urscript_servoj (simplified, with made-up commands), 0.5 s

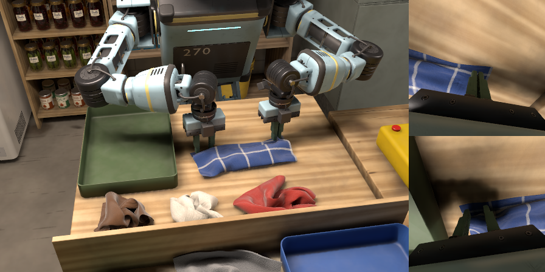R joints 108 25 -81 102 81 -97 67, 486 -80 23, 0 -1 -100, -15 99 -1, 30. L joints 105 37 -77 112 81 -98 84, 461 143 25, -1 0 -100, -17 99 0, 3. Torso joints 368. Base. Camera 1441 -201 832, -78 10 -62, 14 99 -1
right: servoj([1.8931, 0.4389, -1.4104, 1.7789, 1.4051, -1.6887, 1.1679])
right: rq_move(184)
left: servoj([1.8359, 0.6379, -1.3404, 1.9591, 1.4165, -1.7188, 1.4580])
left: rq_move(249)
set_torso([0.368])
set_base([0.000, 0.000, 0.0000])

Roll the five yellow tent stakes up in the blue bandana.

right: servoj([1.8806, 0.5200, -1.3797, 1.8103, 1.4178, -1.6676, 1.1160])
left: servoj([1.8576, 0.6246, -1.3257, 1.9175, 1.4352, -1.7359, 1.4296])
left: rq_move(252)
